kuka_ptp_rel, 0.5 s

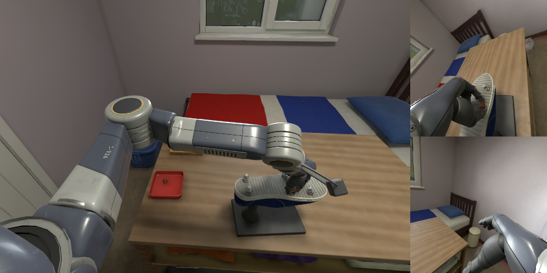R joints 96 54 -10 121 66 -103 29, 302 -502 373, 61 8 -79, 60 -70 39, 96, tips 15 -12 123, 21 106 124, 4 106 125, -13 107 122, -28 104 102. L joints 13 93 -89 92 64 -66 54, 496 -74 192, 0 0 -100, -85 52 0, 3, tips 12 -33 124, 22 -57 126, 7 -45 63, -10 -43 56, -22 -42 51. Torso joints 541. Base. Head 22 39. Camera 113 30 634, 72 29 -63, 37 -93 0

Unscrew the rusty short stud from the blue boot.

R: PTP_REL {A1 0.03, A2 -0.10, A3 0.00, A4 -0.10, A5 -0.01, A6 0.06, A7 -0.16}
L: PTP_REL {A1 -5.47, A2 0.85, A3 -0.86, A4 -0.76, A5 -5.42, A6 -11.05, A7 19.50}
L: GRIP(0.0)
L: SET_index({index_x -0.8, index_y -4.0, index_z 2.8})
